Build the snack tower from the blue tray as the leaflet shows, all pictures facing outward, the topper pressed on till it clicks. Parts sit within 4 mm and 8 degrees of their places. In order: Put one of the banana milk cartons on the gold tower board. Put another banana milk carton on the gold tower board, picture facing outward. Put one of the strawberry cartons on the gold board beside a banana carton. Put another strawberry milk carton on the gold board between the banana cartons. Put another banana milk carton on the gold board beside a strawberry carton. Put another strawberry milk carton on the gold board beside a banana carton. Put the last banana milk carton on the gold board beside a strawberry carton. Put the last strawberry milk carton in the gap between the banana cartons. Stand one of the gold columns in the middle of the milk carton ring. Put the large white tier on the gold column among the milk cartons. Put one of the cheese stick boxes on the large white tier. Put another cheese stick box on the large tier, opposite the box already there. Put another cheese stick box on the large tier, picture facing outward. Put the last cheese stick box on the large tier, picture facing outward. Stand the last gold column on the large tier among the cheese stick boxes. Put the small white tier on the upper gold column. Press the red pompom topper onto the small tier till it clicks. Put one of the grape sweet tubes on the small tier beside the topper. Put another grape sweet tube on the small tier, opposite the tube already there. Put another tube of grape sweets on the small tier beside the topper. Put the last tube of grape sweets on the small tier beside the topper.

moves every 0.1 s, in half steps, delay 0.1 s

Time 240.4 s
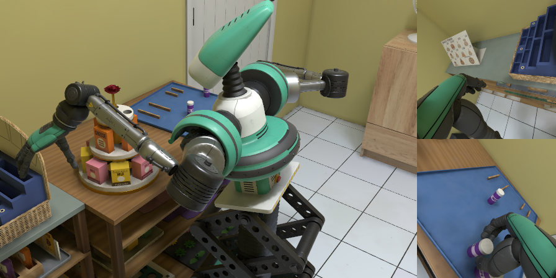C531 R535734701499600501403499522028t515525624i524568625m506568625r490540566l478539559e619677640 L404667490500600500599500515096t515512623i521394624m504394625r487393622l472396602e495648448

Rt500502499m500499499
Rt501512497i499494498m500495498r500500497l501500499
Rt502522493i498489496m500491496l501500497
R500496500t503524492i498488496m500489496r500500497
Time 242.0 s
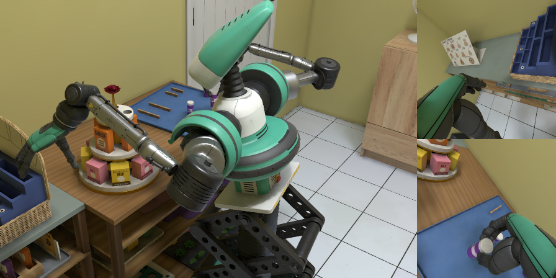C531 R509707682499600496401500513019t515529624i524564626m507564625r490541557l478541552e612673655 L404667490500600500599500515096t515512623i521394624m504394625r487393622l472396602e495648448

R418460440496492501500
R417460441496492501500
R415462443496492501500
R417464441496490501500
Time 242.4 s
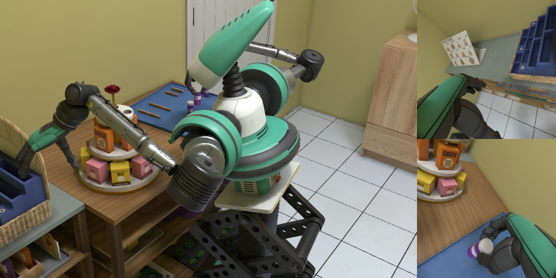C531 R495699671499600494400500508019t515529624i524564626m507564625r490542556l478542551e599671670 L404667490500600500599500515096t515512623i521394624m504394625r487393622l472396602e495648448

R417462441496490501500
R415462440496492501500
R415462440496492501500
R417462438496492501500
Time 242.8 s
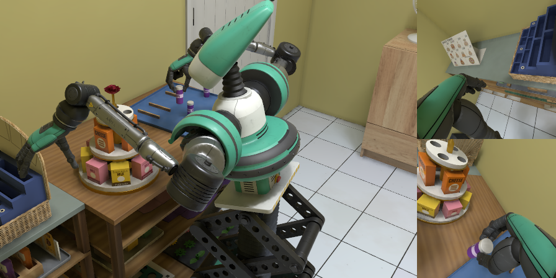C531 R475691657500600490400500500019t515529624i524564626m507564625r490542556l478542551e577669684 L404667490500600500599500515096t515512623i521394624m504394625r487393622l472396602e495648448

R418462440496492501500e386482522
R418462440496490501500e391480513
R417460441496490501500e388474501
R417458441496492501500
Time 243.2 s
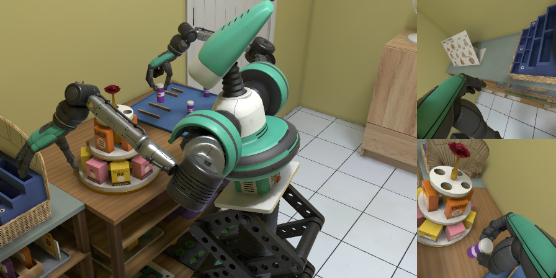C531 R458683644501599487400500494019t515529624i524564626m507564625r490542556l478542551e553666689 L404667490500600500599500515096t515512623i521394624m504394625r487393622l472396602e495648448

R418458443496492501500
R418456443497492503500t504524491r500501499
R419458441497492503500
R419462441496492501500
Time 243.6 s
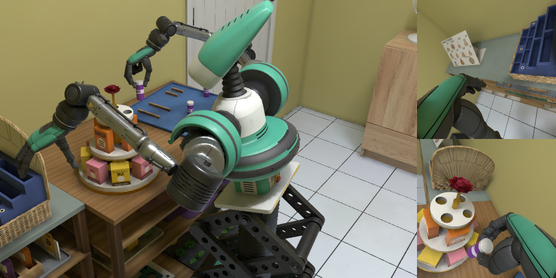C531 R443675633502599485401500488019t515529624i524564626m507564625r490542556l478542551e530661685 L404667490500600500599500515096t515512623i521394624m504394625r487393622l472396602e494648448

R425476447496492501500
R433492453497494500500e437484463
R453512468499496501500
R475520482
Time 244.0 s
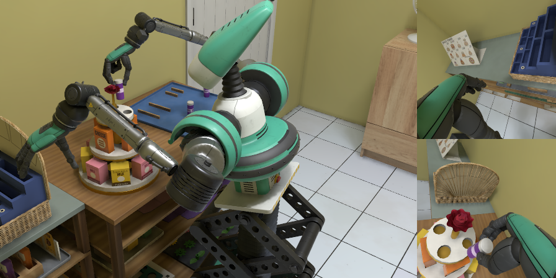C531 R426669620503598482402500482019t516530624i524564626m507564625r490543555l478542551e513657677 L404667490500600500599500515096t515512623i521394624m504394625r487393622l472396602e495648448

R492520494499498501500
hold
R499500501499500501500
hold
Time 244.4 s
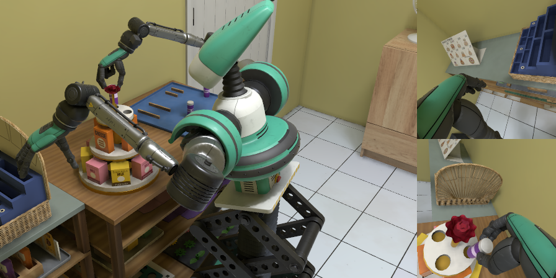C531 R422672618503598482402500481019t516530624i524564626m507564625r490543555l478542551e510658675 L404667491500600500599500515096t515512623i521394624m504394625r487393622l472396602e495648448

R501500499
R503506494497500503500
R503510492494498503500
R503512494
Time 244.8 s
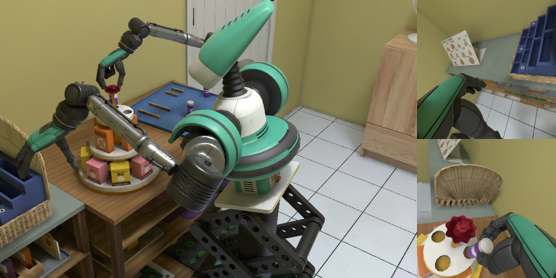C531 R422673617502598481402498481019t516530624i524564626m507564625r490543555l478542551e510658676 L404667490500600500599500515096t515512623i521394624m504394625r487393622l472396602e495648448

R502508496
R501506501
R500504506
R498504507503500500500
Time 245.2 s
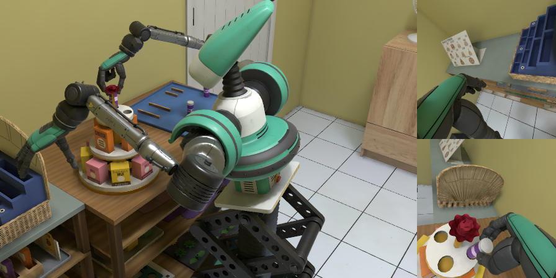C531 R422675616502598479402497480019t516530624i524564626m507564625r490543555l478542551e511660676 L404667490500600500599500515096t515512623i521394624m504394625r487393622l472396602e495648448

R498504504506500500500
R500506494513500502500
R503508486518500505500
R505510479522500506500
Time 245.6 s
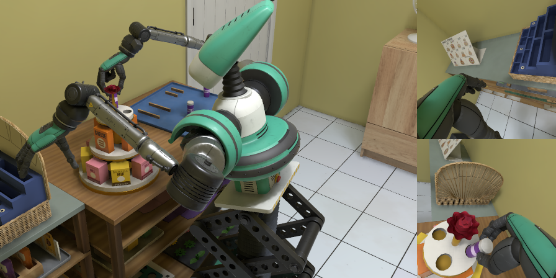C531 R422676617501599483402498480019t516530624i524564626m507564625r490543555l478542551e511659676 L404667490500600500599500515096t515512623i521394624m504394625r487393622l472396602e495648448

R505510482524500505500
R503506489
R502502496507500502500
hold
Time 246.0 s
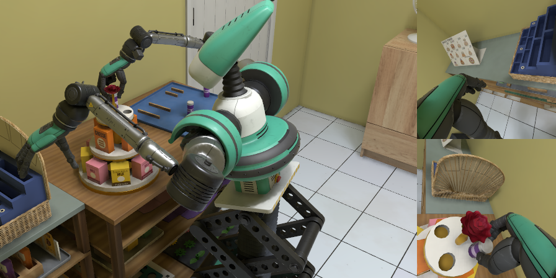C531 R423678614498600497402498480019t516529624i524564626m507564625r490543555l478542551e509657674 L404667490500600500599500515096t515512623i521394624m504394625r487393622l472396602e495648448

hold
Rt501518494i498489496m499491497
Rt500506499i499496499m500497499
Rt500499500i500501500m500501500
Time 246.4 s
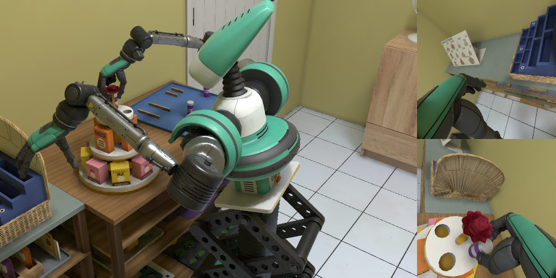C531 R423678614497600498402497480020t516529624i524564626m507564625r490543555l478542551e509656674 L404667490500600500599500515096t515512623i521394624m504394625r487393622l472396602e495648448

Ri500502500
Rt501499500i500502500m500502500
R500500500t500498500i500502500m500502500
Rt500495500i500507500m500506500r500499501l500499501
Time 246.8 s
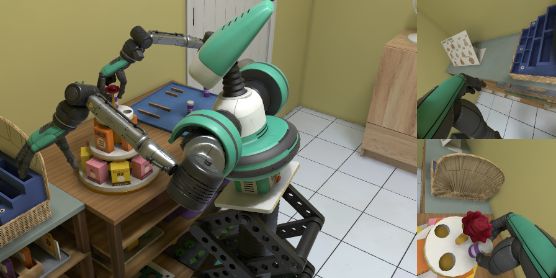C531 R423678614498600498402497480024t516527624i524566626m507566625r490543555l478542551e509656674 L404667490500600500599500515096t515512623i521394624m504394625r487393622l472396602e495648448

Rt499495500i500506500r500499502
Rt499497500i499503500m500503500r500499505l501498505
Rr500499504l501499503
R500494500t500498500i500501499m500502500r500499507l501499506
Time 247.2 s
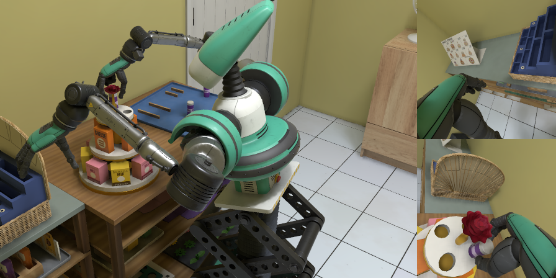C531 R423678614498600498402497480034t515522624i524572626m507571625r490542558l478541552e509656674 L404667490500600500599500515096t515512623i521394624m504394625r487393622l472396602e495648448

R500472500t500496500i500504499m500504500l500499504
R504446504r500499505l500499504
R518438525503502500500i500502500r500500502
R531446550507504502500e532474514
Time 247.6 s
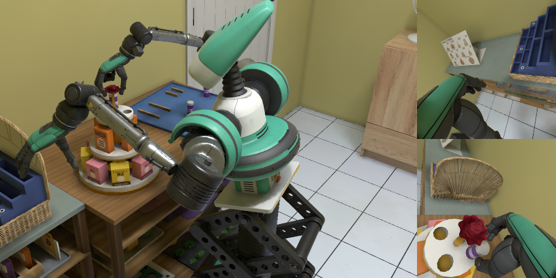C531 R423673614498600498402497480040t515519624i524575625m507575625r490540565l478539558e508654673 L404667490500600500599500515096t515512623i521394624m504394625r487393622l472396602e495648448

R543478575511506500500e556486530
R553508588514508500500
R556530593516508502500
R556538591516508502500
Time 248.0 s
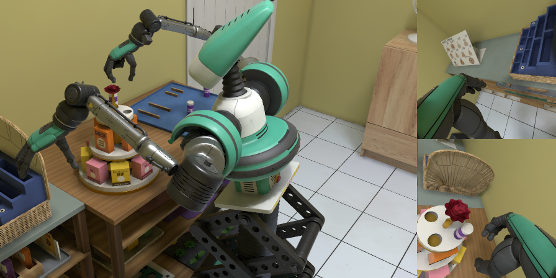C531 R431667628497600505401498484042t515518624i524575625m507575625r490540566l478539559e518652679 L404667490500600500599500515096t515512623i521394624m504394625r487393622l472396602e495648448

R556540591514508500500
R556540591516508499500
R554538592516508499500
R556536591516510499500e586520515
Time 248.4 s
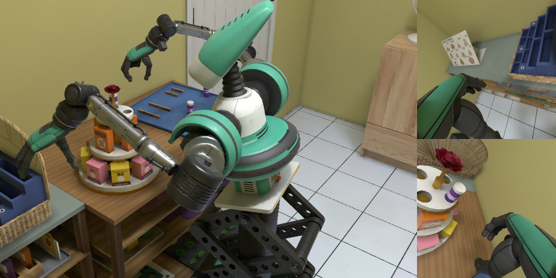C531 R442675648496599516401497489042t515518624i524575625m507575625r490540566l478539559e535659686 L404667490500600501599500515096t515512623i521394624m504394625r487393622l472396602e495648448

R557534592516510499500
R557532592517508500500
R554534592516508499500
R554534592516508499500
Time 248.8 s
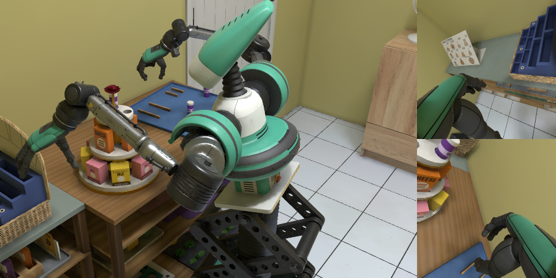C531 R452682665497597525400498495042t515518624i524575625m507575625r490540566l478539559e553663688 L404667490500600501599500515096t515512623i521394624m504394625r487393622l472396602e495648448

R556532593516508499500
R556532593516508499500
R556534593516510499500
R556534593516510499500
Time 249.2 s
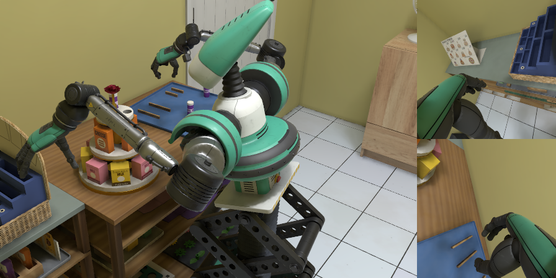C531 R465689687499593537400498501042t515518624i524575625m507575625r490540566l478539559e569668686 L404667490500600500599500515096t515512623i521394624m504394625r487393622l472396602e495648448

R556534593516508499500
R556534593516508499500
R554534592516508499500
R556534591516510496500
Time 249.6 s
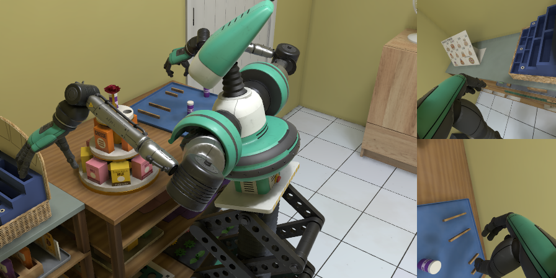C531 R476697707502588547400498507042t515518624i524575625m507575625r490540566l478539559e582670682 L404667490500600500599500515096t515512623i521394624m504394625r487393622l472396602e495648448

R554536592516510496500e536510483
R554538592516508499500
R554540592516508499500
R556542591516508496500
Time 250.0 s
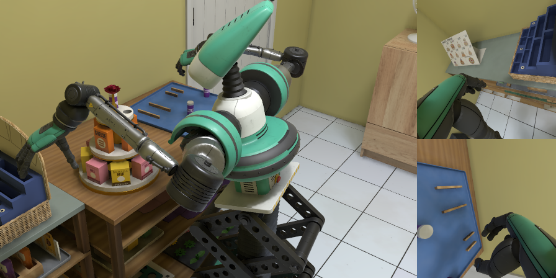C531 R487704726507583556401499513042t515518624i524575625m507575625r490540566l478539559e589672678 L404667490500600500599500515096t515512623i521394624m504394625r487393622l472396602e494648448

R553544591516508496500
R551546589514508498500
R547550582514508498500
R542550570511506497500e501508501
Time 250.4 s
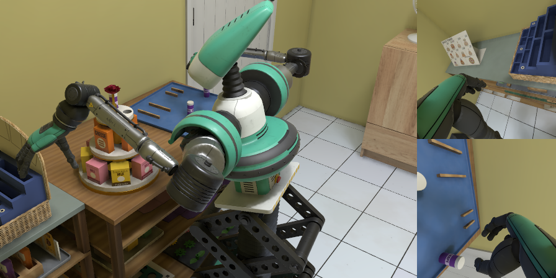C531 R498713746512576564402499519042t515518624i524575625m507575625r490540566l478539559e592671676 L404667490500600500599500515096t515512623i521394624m504394625r487393622l472396602e495648448

R530550549509504497500
R516546529506502500500
R507534510
hold
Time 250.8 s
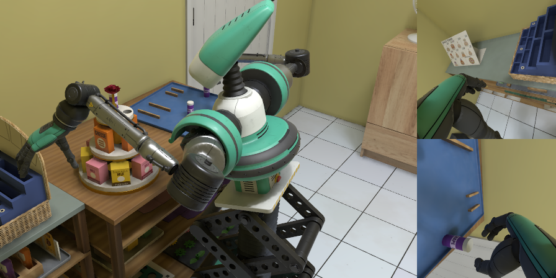C531 R505723757515572568403500522042t515518624i524575625m507575625r490540566l478539559e591672676 L404667490500600500599500515096t515512623i521394624m504394625r487393622l472396602e495648448

hold
hold
hold
R500520500
R500542500
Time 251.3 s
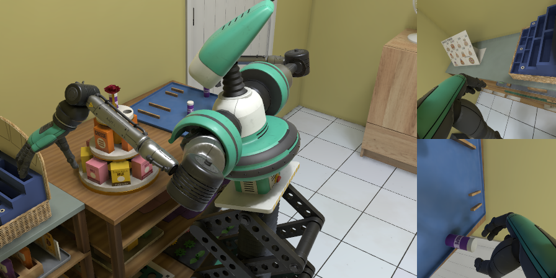C531 R505725757515572568403499522042t515518624i524575625m507575625r490540566l478539559e591672676 L404667490500600500599500515096t515512623i521394624m504394625r487393622l472396602e495648448

R500550500
R500540500
R500524500
hold
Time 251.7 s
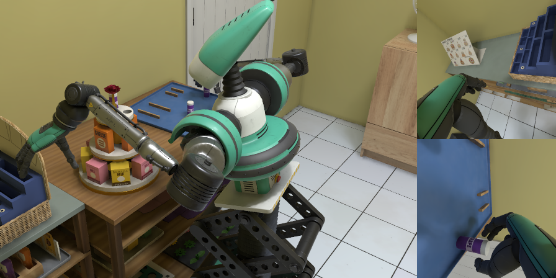C531 R505733758515572568403499522042t515518624i524575625m507575625r490540566l478539559e589673677 L404667491500600500599500515096t515512623i521394624m504394625r487393622l472396602e495648448

hold
hold
Rt500506500i500495500m499494500
Rt500511500i500490500m499489500
Rt500512500i500489500m500488500
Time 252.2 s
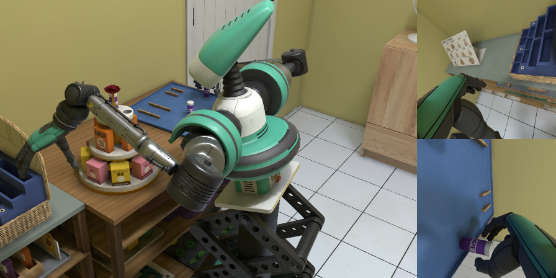C531 R505734758515572568403499522036t515521624i524573625m506572625r490540566l478539559e589673678 L404667490500600500599500515096t515512623i521394624m504394625r487393622l472396602e495648448

Rt500502500i500497500m500499500
Rt501506498i499498499m500498498r500500499
Rt501516495i499495498m500493496r500500497l501500498
Rt502524492i498490497m500488496
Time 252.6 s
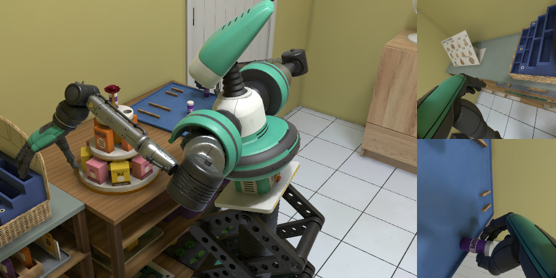C531 R505734758515572568403499522024t515528624i524567625m506567625r490541565l478539559e589673678 L404667490500600500599500515096t515512623i521394624m504394625r487393622l472396602e495648448

Ri499489497r500500497l501501497
R500488500i499488497m499488496r500500497
R500468500l501500498
R497444497t502522493r500500497l500500498
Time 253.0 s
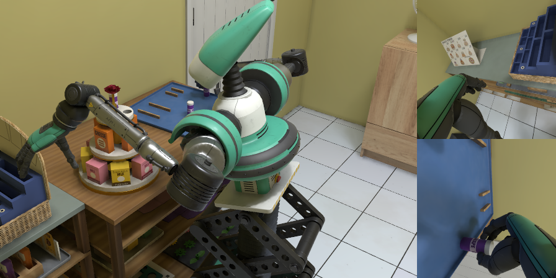C531 R505733758515572568403499522021t516530624i524566625m506565625r490541561l479540556e589673678 L404667491500600500599500515096t515512623i521394624m504394625r487393622l472396602e495648448

R493424490l500500498
R480416473
R462420448r500501497l500501498
R448428431500498500500
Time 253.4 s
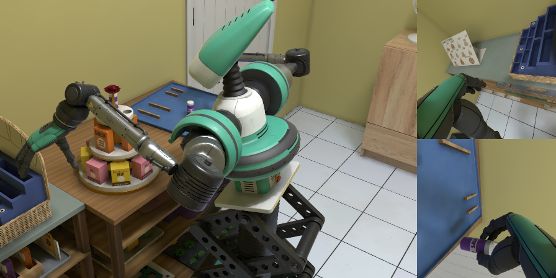C531 R502718754515572568403499522021t516530624i524565625m506565625r490540559l479540554e591671676 L404667490500600500599500515096t515512623i521394624m504394625r487393622l472396602e495648448

R444434421501496499500e488506508
R444438418501496499500t501522492r499501499l500501498
R446442414500496500500
R447444412500494500500
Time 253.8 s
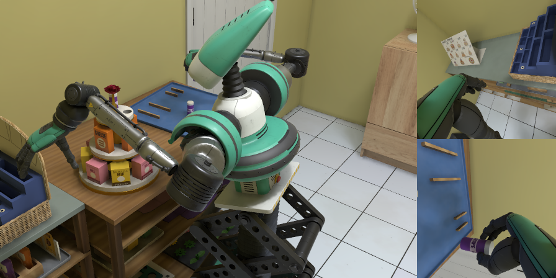C531 R491704737513571569402499520021t515530624i524565625m506565625r490542557l478541551e590672677 L404667490500600500599500515096t515512623i521394624m504394625r487393622l472396602e494648448

R449448408500492500500r500501499
R450450407501492499500
R450452407501492499500
R452452405501490499500
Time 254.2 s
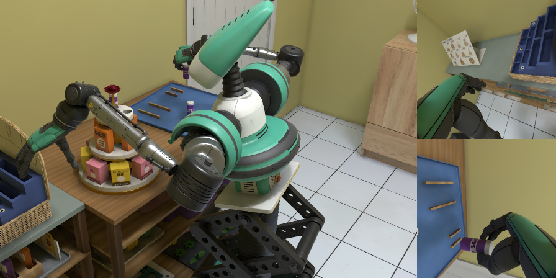C531 R481694718510571570401499514021t515530624i524565625m506565625r490543556l478542551e584671680 L404667490500600500599500515096t515512623i521394624m504394625r487393622l472396602e495648448

R454454403501490499500
R456454401503488500500
R456456401503488500500
R459456401503486500500e430478519
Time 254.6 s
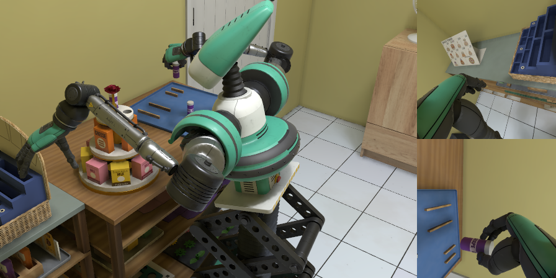C531 R471684698504569572400499507021t515530624i524565625m506565625r490543556l478542551e574669685 L404667490500600500599500515096t515512623i521394624m504394625r487393622l472396602e495648448

R460456400501486499500e427474516
R462454399503484500500e426470512
R462458399503484500500e418468506
R463456400503484500500e415464501
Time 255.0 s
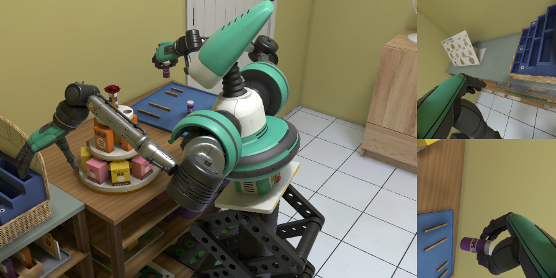C531 R464676680498568573400500497021t515530624i524565625m506565625r490543556l478542551e559665688 L404667490500600500599500515096t515512623i521394624m504394625r487393622l472396602e495648448

R463456400503482500500e411464493
R464456399503482500500e413464489
R464458399503480500500e414462479
R464456399504480502500e419454472
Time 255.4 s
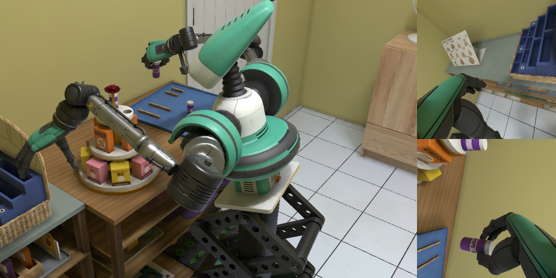C531 R455666656487566574401500484021t515530624i524565625m506565625r490543556l478542551e541657687 L404667490500600500599500515096t515512623i521394624m504394625r487393622l472396602e495648448

R466456400504480502500
R466454400504478502500
R467454402503476500500
R467452402503476503500
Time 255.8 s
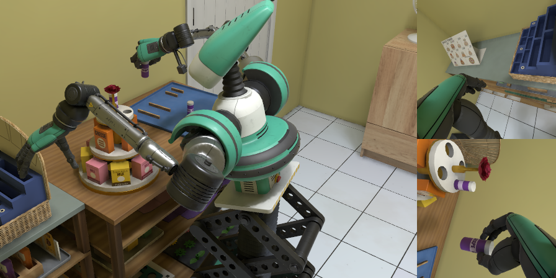C531 R448657635476563574405500469021t515530624i524565625m506565625r490543556l478542551e524648680 L404667490500600500599500515096t515512623i521394624m504394625r487393622l472396602e495648448

R466450403503478503500e442460450
R466448403503476503500e449458446
R466448406504476502500
R466454406504474504500
